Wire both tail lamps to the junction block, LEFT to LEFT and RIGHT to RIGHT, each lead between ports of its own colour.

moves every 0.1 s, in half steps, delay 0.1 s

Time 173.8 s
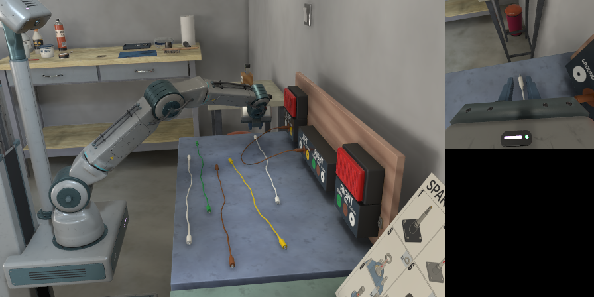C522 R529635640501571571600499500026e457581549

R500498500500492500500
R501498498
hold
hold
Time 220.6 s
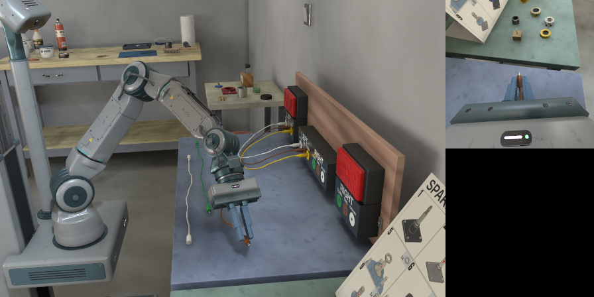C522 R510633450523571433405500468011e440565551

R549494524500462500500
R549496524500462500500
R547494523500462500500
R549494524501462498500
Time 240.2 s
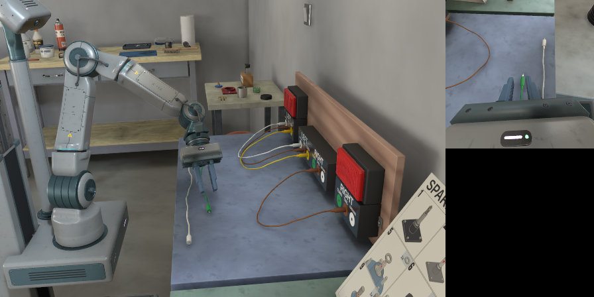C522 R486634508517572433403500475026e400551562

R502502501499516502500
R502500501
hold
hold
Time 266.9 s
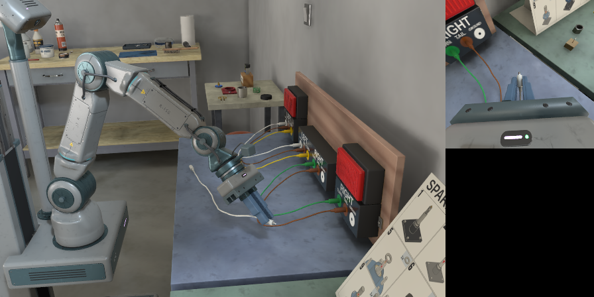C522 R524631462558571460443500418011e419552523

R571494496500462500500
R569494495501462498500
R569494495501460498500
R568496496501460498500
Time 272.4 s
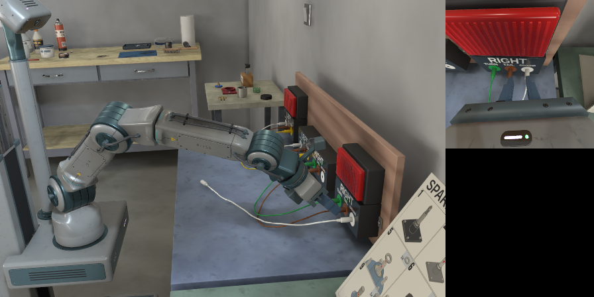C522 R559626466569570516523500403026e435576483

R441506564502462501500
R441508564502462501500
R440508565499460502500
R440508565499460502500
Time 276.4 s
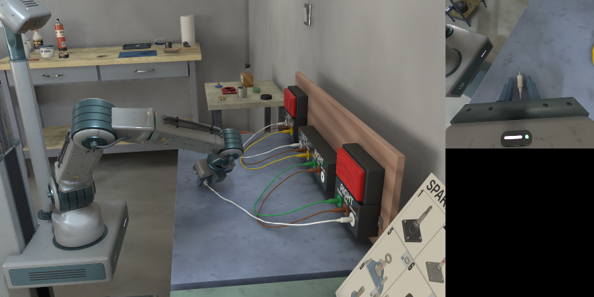C522 R481646546465574558586500551026e426573479

R502500501500502500474
hold
hold
hold
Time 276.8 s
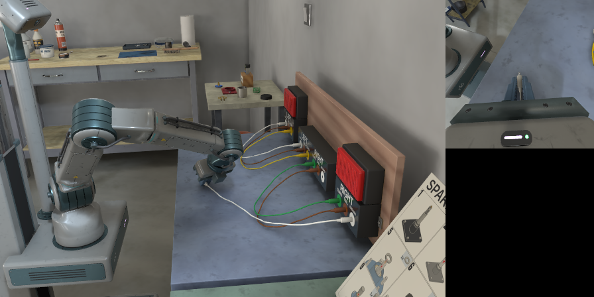C522 R482646546466574558586500551011e426573479

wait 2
R504490498500504500500
R512478496500512500500
R523460494500522500500
R533450491500530500500
R540456489500534500500
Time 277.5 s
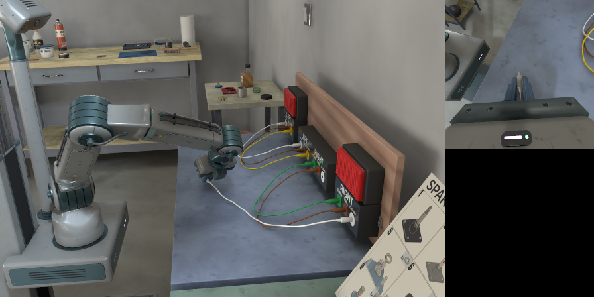C522 R484641545471574561590500543011e423571480

R545466488500538500500
R547480484500538500500
R547490484500538500500
R550496484500538500500
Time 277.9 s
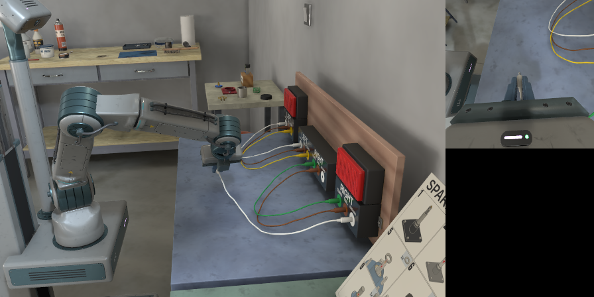C522 R494634542489574566599500517011e418567482

R549496483500538500500
R549496483501538498500
R550496481501538498500
R550496481498538499500
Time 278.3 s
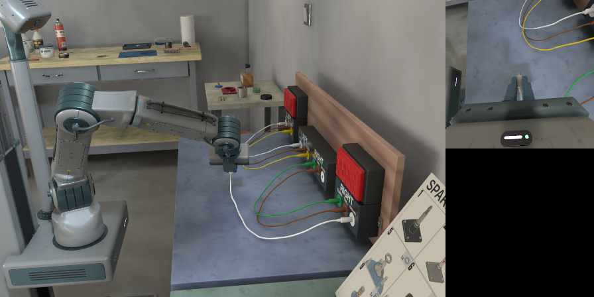C522 R504633539508574567599500488011e417565484

R549494483498536499500
R549494483500536500500
R550494481500538500500
R548496480500538500500
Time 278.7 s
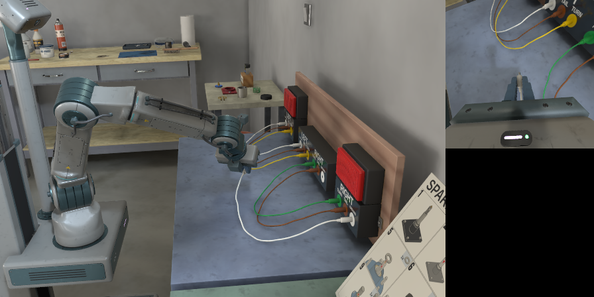C522 R515632534526574562592500461011e416563487

R546496479500538500500
R549494478500538500500
R549494478498538499500
R546496479498538499500
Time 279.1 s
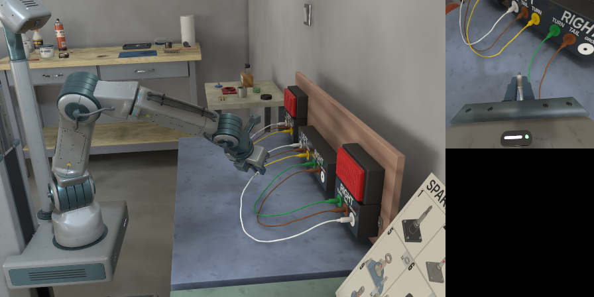C522 R526631530542574552577501437011e417561492

R546496479500538500500
R546494479500538500500
R546494479498538499500
R545494478498538499500
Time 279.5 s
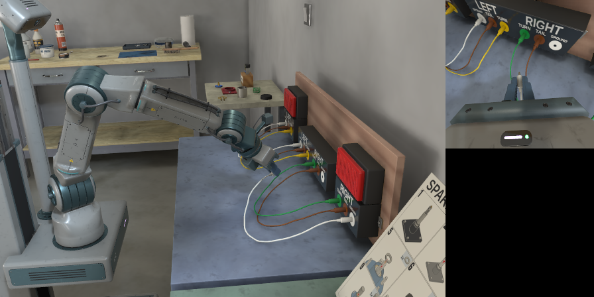C522 R536630525555574538556500417011e420558499

R546496476500538500500
R546502479500538500500
R545508485500536500500
R541512490500534500500
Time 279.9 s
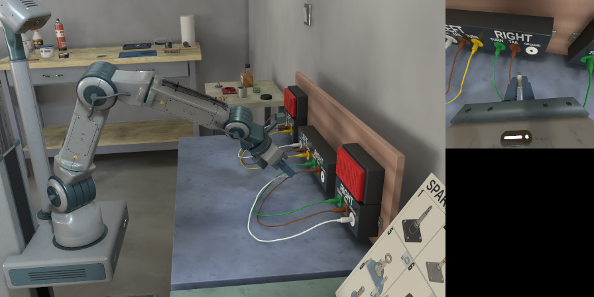C522 R546629520564574521531500405011e425558508

R539514493500532500500
R530512499498524499500
R522506500498514499500
R513502499
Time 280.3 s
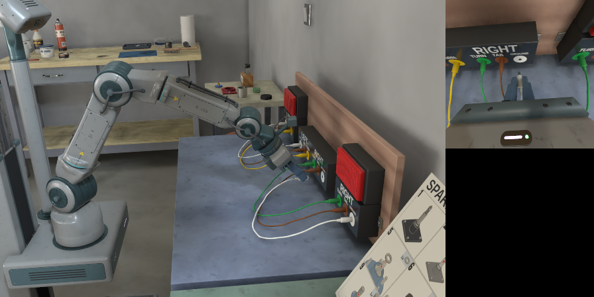C522 R554632519567574506509500400011e432559517

R507502500
hold
hold
R500500500
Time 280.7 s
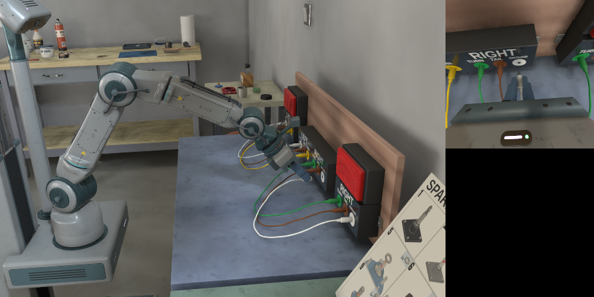C522 R556632519567574504507500400011e433560518

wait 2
R506498499
R510496500
R514496500
R517494500
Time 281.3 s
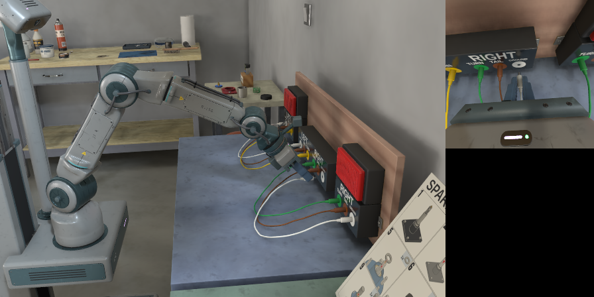C522 R558632518567574505507500400011e434560518

R519496501
R516498501
R514500500
R517500500499500497500
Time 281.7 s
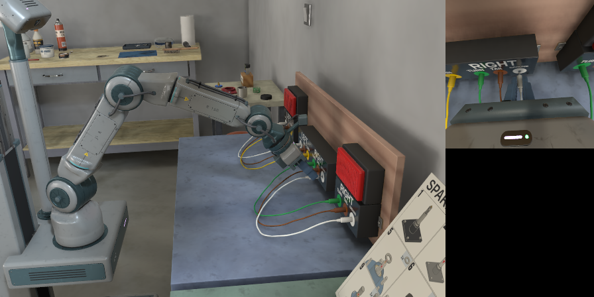C522 R561631519567574505507500400011e437562518

R519500501501500496500
R522500503501500496500
R522500503501500496500
R520498502
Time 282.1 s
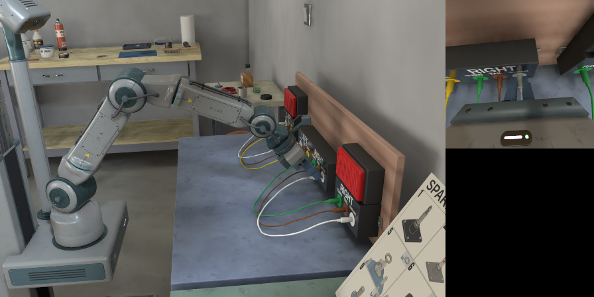C522 R564631519568573505507500400011e439564518

hold
hold
R512500501499500497500
R504500498500500500500
R499500497
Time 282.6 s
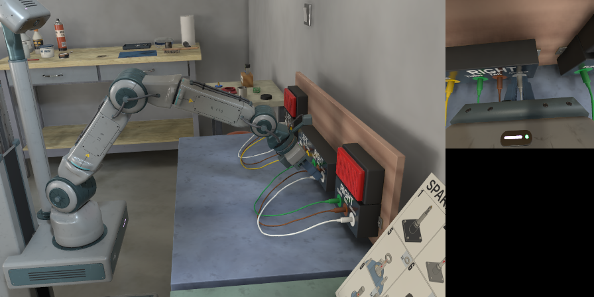C522 R564631519567574504507500400011e440564518

R498500499
R498500499
hold
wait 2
R500500500500500500515
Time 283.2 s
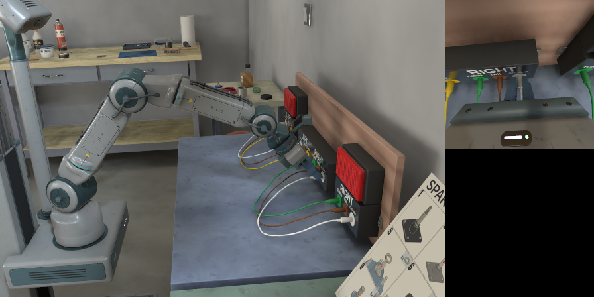C522 R564631519567574505507500400011e440564518

hold
hold
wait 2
R502500501
hold
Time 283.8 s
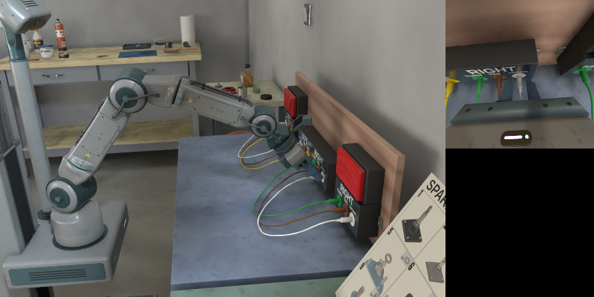C522 R564631518567574505507500400026e440564518

R500500500
hold
hold
R496490499
R488480499
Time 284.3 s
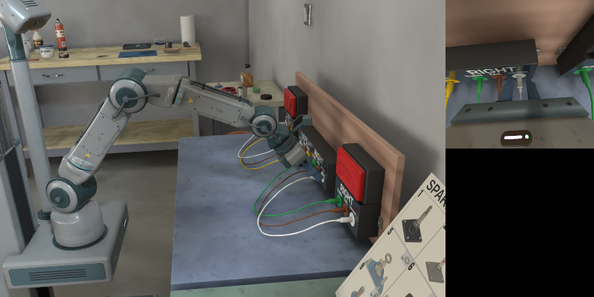C522 R564631518567574505507500400026e440564518

R474464499
R459454496
R439452494
R423456495
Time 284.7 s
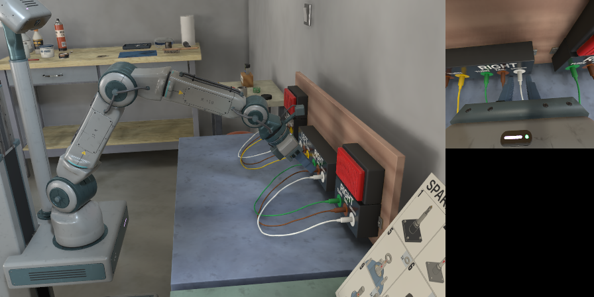C522 R557623518567574505507500400026e434560519

R414458494
R411460494
R414462494
R420464496
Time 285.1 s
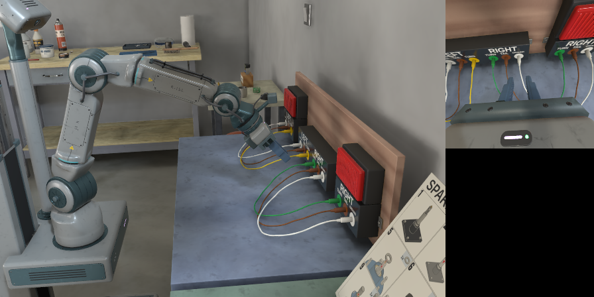C522 R539614517568573505507500400026e416551521

R440474495
R461484497
R481494499
hold
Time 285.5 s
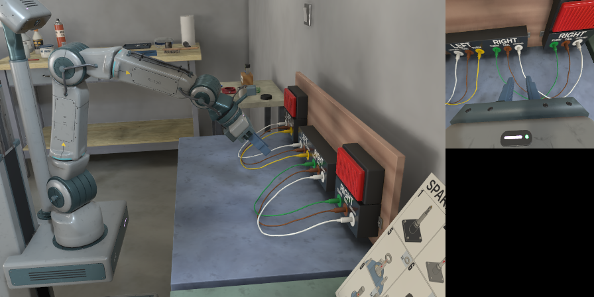C522 R527609516568574505507500400026e402547526

hold
hold
hold
hold
